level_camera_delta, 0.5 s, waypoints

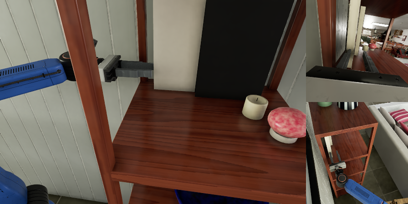R -15 272 606, 99 0 -15, -15 0 -99, 48. Camera 1500, -1 55 83, 100 1 0

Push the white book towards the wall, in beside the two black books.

R529500495500501500500
